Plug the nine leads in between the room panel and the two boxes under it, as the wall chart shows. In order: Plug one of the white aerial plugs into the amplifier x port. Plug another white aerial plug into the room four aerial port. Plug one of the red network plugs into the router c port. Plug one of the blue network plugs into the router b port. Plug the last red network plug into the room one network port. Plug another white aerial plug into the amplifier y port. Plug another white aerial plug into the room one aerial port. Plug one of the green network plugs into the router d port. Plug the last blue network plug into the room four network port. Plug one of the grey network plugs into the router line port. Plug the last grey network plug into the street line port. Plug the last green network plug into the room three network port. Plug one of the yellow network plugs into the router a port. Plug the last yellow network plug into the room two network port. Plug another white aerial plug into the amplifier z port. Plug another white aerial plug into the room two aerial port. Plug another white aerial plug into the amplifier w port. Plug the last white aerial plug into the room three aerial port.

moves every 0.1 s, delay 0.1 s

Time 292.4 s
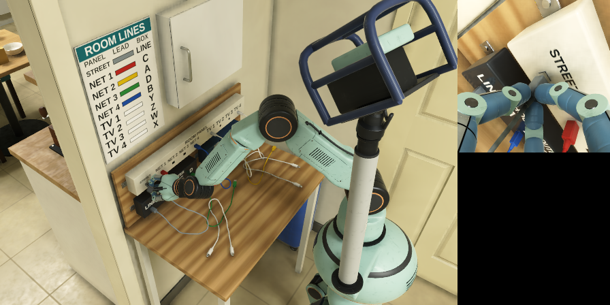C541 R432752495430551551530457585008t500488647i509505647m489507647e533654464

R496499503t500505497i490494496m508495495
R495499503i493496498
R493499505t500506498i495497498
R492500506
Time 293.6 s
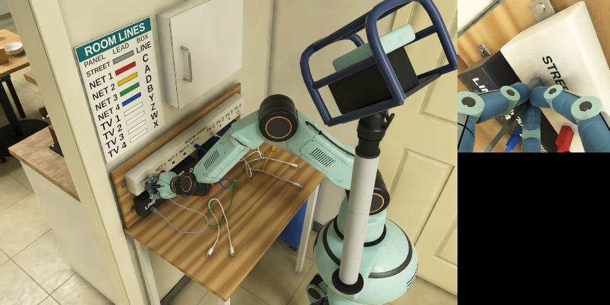C541 R430751496430551551530457585005t500487646i504502645m487505647e533654464

R501501500
hold
Ri493496496
hold
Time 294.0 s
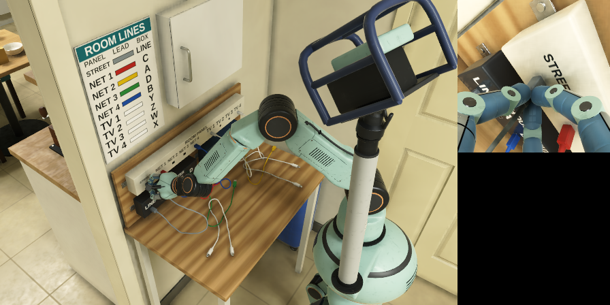C541 R431751496430551551530457585005t500488646i505503646m488505647e533654464

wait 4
Rt500503499i497498498m504498498
Rt500499500i499500500m500499500
Rt500498500i502501500m498501500
Rt500496500i504502500m496502500
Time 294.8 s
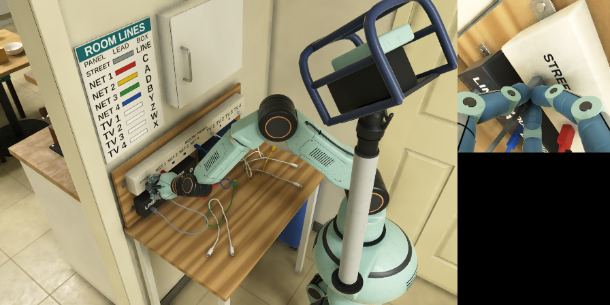C541 R431751496430550551530457585006t500487646i506503647m487505647e533654464

Rt500489500i514508500m491506500
R500499500t500489500i514508500m493506500
R502494498t500494500i510506500m496504500
R505489497
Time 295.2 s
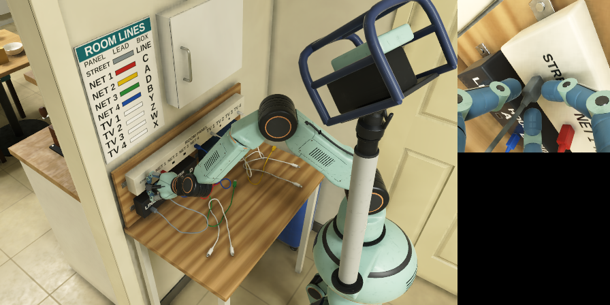C541 R431751496430550551531457585027t500477646i517509646m481510647e533654464

R512482497499500501500t500502500
R520479497499501502500
R534483501498503501500
R545492506496506499500
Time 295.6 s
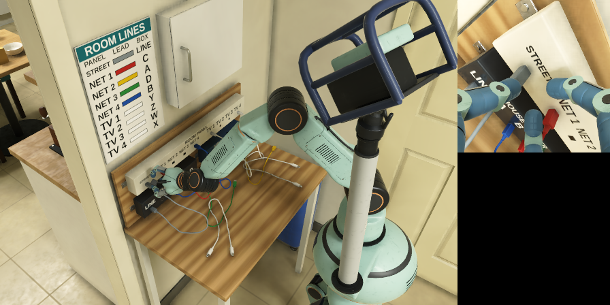C541 R438743495430550551532458585028t500478646i519511646m480511647e539648464

R550502511495509498500
R548512513495511497500
R548518515495513497500
R547520516495513497500
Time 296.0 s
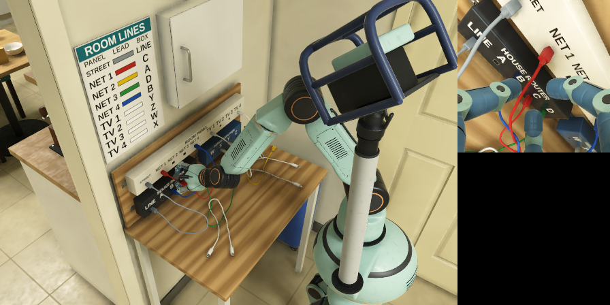C541 R459745499438556556542463583028t500478646i519511646m480511647e549640465

R548520516496514497500
R548520515496515498500
R547520515496515498500
R547520516497515497500
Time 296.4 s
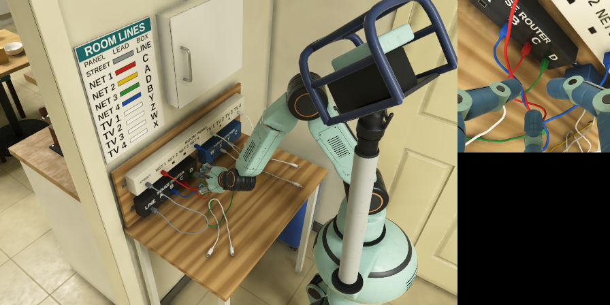C541 R480754506452561563557467575028t500478646i519511646m480511647e551638466

R547522518498516497500
R543525519498517497500
R537530523499518497500
R528533527500517497500
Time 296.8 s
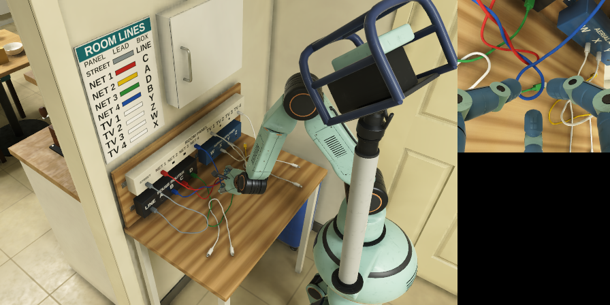C541 R502766516473565571574467558028t500478646i519511646m480511647e547642470

R520537531500516498500
R513538532500516499500
R507534528501513500500
R503529523501510500500
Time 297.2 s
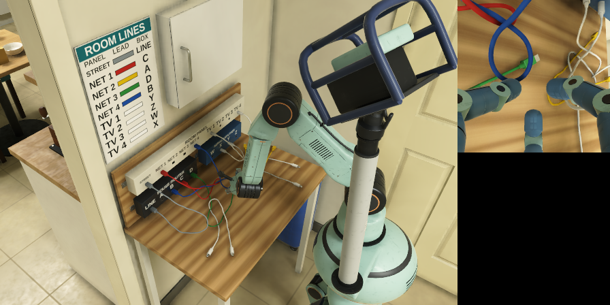C541 R509780528490565575584466542028t500478646i519511646m480511647e537652477

R501521517501506500500
R500514512500503500500
R500507506500501500500
R500502502
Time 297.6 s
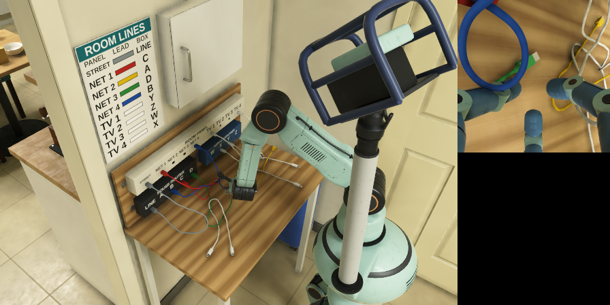C541 R510788535496565576587465534028t500478646i519511646m480511647e531662483

hold
hold
hold
hold
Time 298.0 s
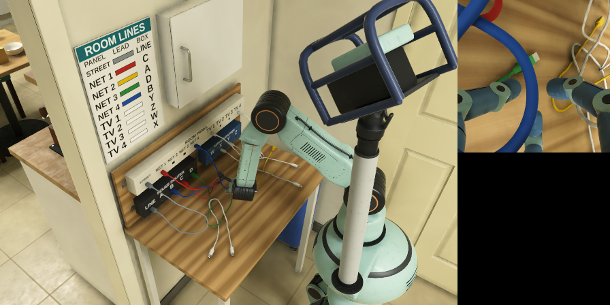C541 R510788535496564576587465534028t500478646i519511646m480511647e531663483

hold
R497503508500503500500
R494506515500506500500
R493508518500507500500
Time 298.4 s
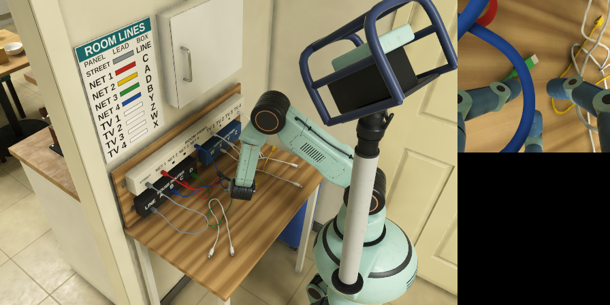C541 R509789537498564576588465532028t500478646i519511646m480511647e531663484

R494508519500507500500
R494508519500507500500
R494508517500506500500
R496510512
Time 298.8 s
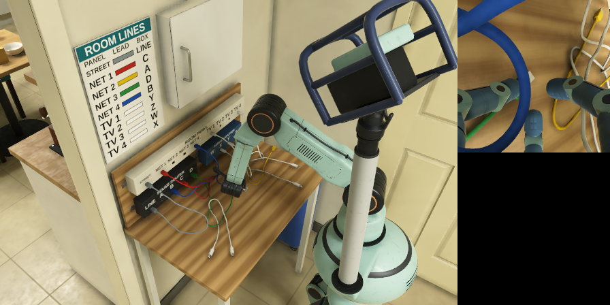C541 R506793545506564576591465522028t500478646i519511646m480511647e529669488

R499511507
R501509503
R502506500
R505503499
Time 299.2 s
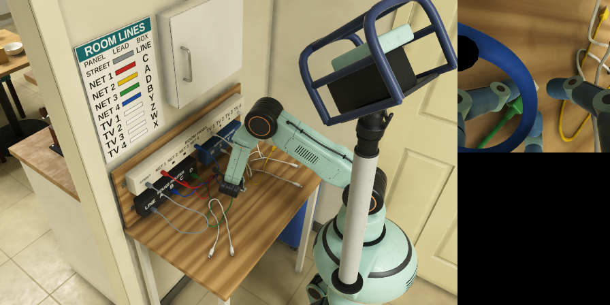C541 R506797548507564576591465521028t500478646i519511646m480511647e527673491

R508501499
R510500499
R510501498500501500500
R506501499
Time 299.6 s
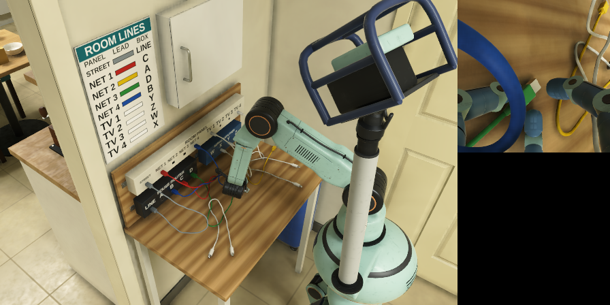C541 R510797547507564576591465521028t500478646i519511646m480511647e527673491

R503502500
R501503500
R500504500
hold
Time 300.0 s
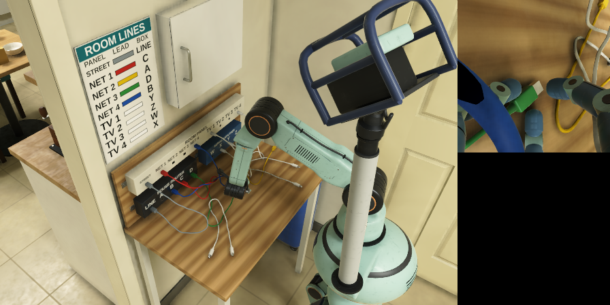C541 R511798547508564576591465520027t500478646i519511646m482512646e527674492

hold
Rt500504500i497498500m503496500
hold
Ri496498500m503496500
Rt500504500i496498500m503497500
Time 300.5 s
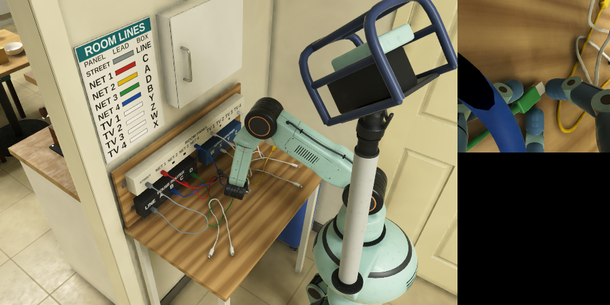C541 R511799547508564576591465520021t500482646i517510646m485510646e527674492

Rt500504500m504497500
Rt500499500i496498500m499500500
Ri496498500
Ri496498500
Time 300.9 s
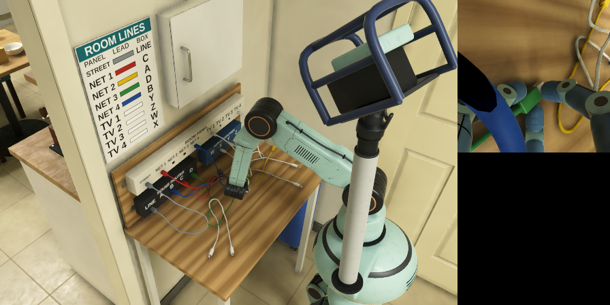C541 R511799547508564576591465520017t500483647i514508646m486509647e527674492

Ri496498500
Ri496498500
Ri496498500
Ri496497500
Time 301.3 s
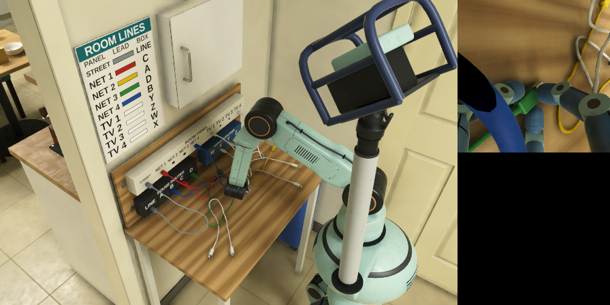C541 R511799547508564576591465520015t500482646i509505647m485509646e527674492

Ri496497500
Rt500501500i499499499m501498499
Rt500504498i495497496m506496497
Rt500505498
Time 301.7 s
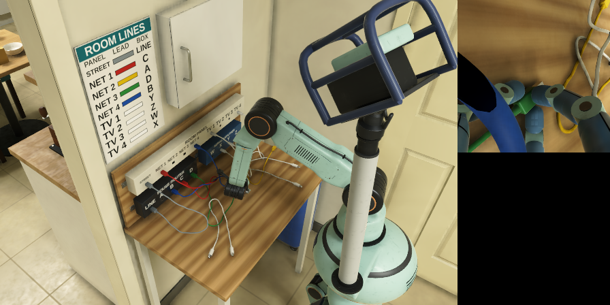C541 R511799547508564576591465520012t500482646i505503647m485509646e527674492

hold
R500498499t500505498i495498497m506496497
R500496499t500505498i494497497m508495496
R500494500t500506498m508494496
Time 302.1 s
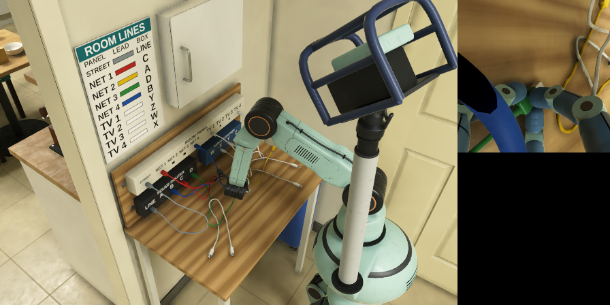C541 R511798547508564576591465520008t500484645i503502644m487508646e527674492

R500493500
R500490500i494497497m508494496
R500487500t500507497i494496496m509494495
R500491500i493496496
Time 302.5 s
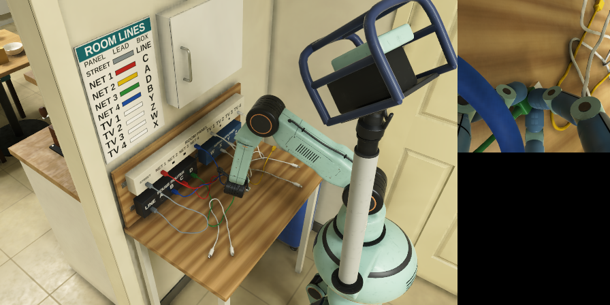C541 R511795547508564576591465520007t500484646i502501644m487508646e529671491

Rm510493495
hold
hold
R500491500501499501500t500508497i493496495m511493494
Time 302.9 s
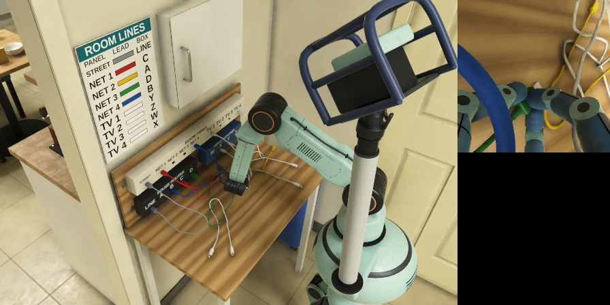C541 R511793547508564576591465520006t500484646i502501644m488508646e530669491

R499481500501498502500i492496495
R499471499500495502500
R499464499500491503500t500509496i492495494m512492493
R497458498501486504500
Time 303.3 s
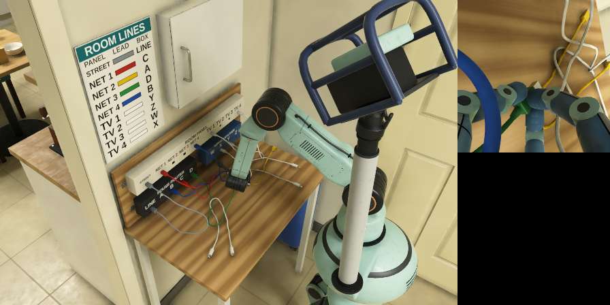C541 R510785547503564577591467524006t500485646i502501644m488508646e534662489

R495458497501484504500i491495494
R492459497502483503500
R490463496502482503500
R488467495502482503500
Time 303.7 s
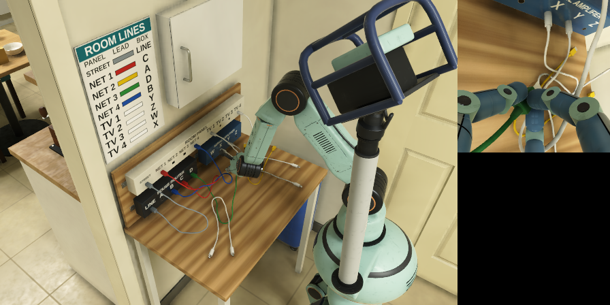C541 R506765545479562576584471546005t500485646i502501644m488508646e550644485

R485470494502482503500
R482473494502482502500
R479476493503482502500
R477480491503482501500
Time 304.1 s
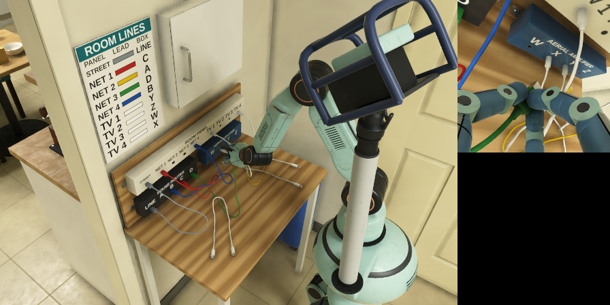C541 R500753543459559570571472565005t500485646i502501644m488508646e558638482

R474482490503481500500
R472487490503482500500
R470494489503482499500
R466502489503482497500
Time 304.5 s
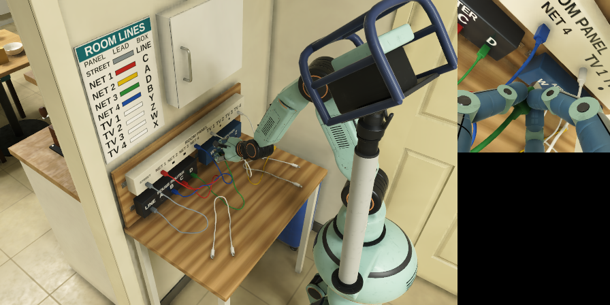C541 R487745538440555558549469581005t500485646i502501644m488508646e562635481

R465508490503482497500
R466510495503485498500
R468510500503489498500
R474508504502492499500
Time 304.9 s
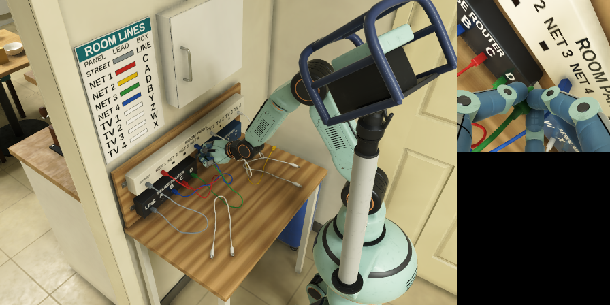C541 R472749534430556545527463589005t500485646i502501644m488508646e555640485

R481505506501495501500
R488502506501498501500
R493501504
hold
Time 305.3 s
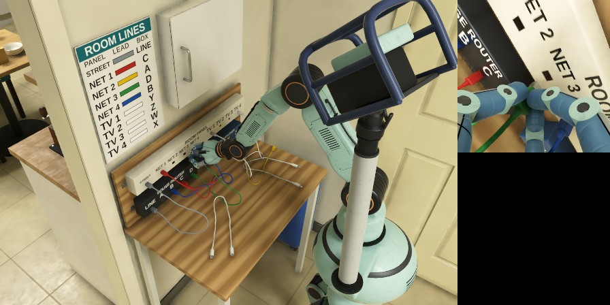C541 R464750537428555542522461589005t500485646i502501644m488508646e552644487

R500500501500500501500
hold
R500500500
hold
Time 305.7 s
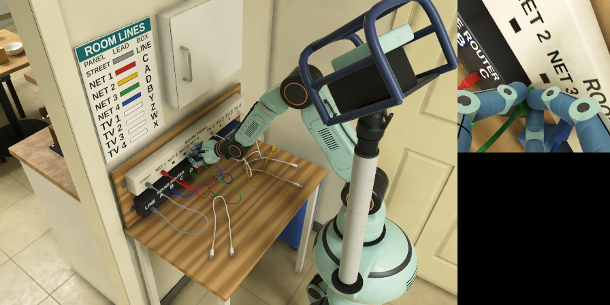C541 R464751537427554542522461589005t500485646i502501644m488508646e552644487

R499500500
R497498502501501500500
R495497503502501501500
R495498503
